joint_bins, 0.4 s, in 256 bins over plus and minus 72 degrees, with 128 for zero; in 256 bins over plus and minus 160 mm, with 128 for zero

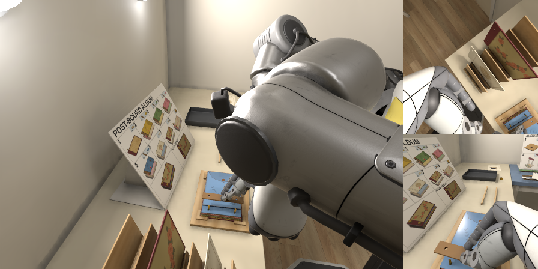R joints 118 10 -112 96 -90 89 25, 525 25 903, 57 3 -82, 2 -100 -2, 0, tips 16 38 135, 18 58 136, 7 47 73, -11 45 65. L joints 103 92 -87 110 -58 85 -50, 477 252 1124, 2 -76 -64, 2 -64 76, 10, tips 15 -31 134, 17 -69 135, 7 -47 80, -11 -43 71. Torso joints 650. Base. Camera 533 548 1411, 11 -85 -52, -99 -15 4

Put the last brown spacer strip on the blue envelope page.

127 127 127 127 127 127 128 1 128 128 128 128 128 128 128 128 128 128 128 128 128 128 128 128 128 128 128 26 128 128 128 128 128 128 128 128 128 128 128 128 128 128 128 128
